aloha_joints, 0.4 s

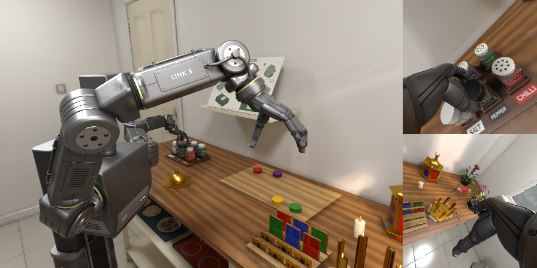R joints 151 15 -130 65 126 -73 36, 567 -107 1299, 0 0 -100, 100 0 0, 81, tips 13 -10 103, 18 89 104, 3 90 105, -11 90 102, -24 88 86. L joints 84 134 -93 60 113 -53 -28, -6 808 952, -1 -1 -100, -61 -79 1, 48, tips 13 -8 105, 20 -68 106, 5 -69 106, -8 -34 48, -18 -35 43. Torso joints 671. Base. Camera 570 -663 1491, -28 92 -29, 96 28 -5
[1.473, 2.346, -1.622, 1.051, 1.970, -0.917, -0.487, 0.59, 0.013, -0.008, 0.105, 0.020, -0.068, 0.106, 0.005, -0.069, 0.106, -0.008, -0.034, 0.048, -0.018, -0.035, 0.043, 2.631, 0.267, -2.265, 1.137, 2.201, -1.273, 0.630, 1.00, 0.013, -0.010, 0.103, 0.018, 0.089, 0.104, 0.003, 0.090, 0.105, -0.011, 0.090, 0.102, -0.024, 0.088, 0.086, 0.671, 0.000, 0.000, 0.000]

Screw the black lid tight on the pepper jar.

[0.872, 2.325, -1.709, 1.361, 1.605, -0.641, 1.071, 0.67, 0.012, -0.006, 0.105, 0.020, -0.072, 0.106, 0.005, -0.073, 0.106, -0.008, -0.034, 0.052, -0.018, -0.033, 0.047, 2.630, 0.266, -2.264, 1.136, 2.202, -1.274, 0.630, 1.00, 0.013, -0.010, 0.103, 0.018, 0.089, 0.104, 0.003, 0.090, 0.105, -0.011, 0.090, 0.102, -0.024, 0.088, 0.086, 0.671, 0.000, 0.000, 0.000]
